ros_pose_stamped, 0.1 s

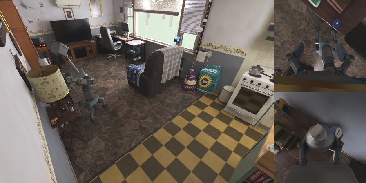R 602 -121 805, 77 2 -64, 2 -100 -1, 60. L 436 122 896, 0 0 -100, 0 -100 0, 96. Base. Camera 1575 1529 1993, -77 -26 -59, -32 95 0
right_pose: {position: {x: 0.6022, y: -0.1207, z: 0.8055}, orientation: {x: -0.906, y: -0.009, z: -0.423, w: 0.007}}
right_gripper: {position: 0.0602}
left_pose: {position: {x: 0.4355, y: 0.1216, z: 0.8959}, orientation: {x: -1.000, y: 0.000, z: 0.001, w: 0.000}}
left_gripper: {position: 0.0960}
base: {forward: 0.0000, left: 0.0000, turn_left: 0.000}

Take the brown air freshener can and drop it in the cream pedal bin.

right_pose: {position: {x: 0.5532, y: -0.1228, z: 0.7949}, orientation: {x: -0.906, y: 0.054, z: -0.418, w: -0.023}}
right_gripper: {position: 0.0515}
left_pose: {position: {x: 0.4355, y: 0.1219, z: 0.8957}, orientation: {x: -1.000, y: 0.000, z: 0.001, w: 0.000}}
base: {forward: -0.0001, left: 0.0000, turn_left: 0.000}
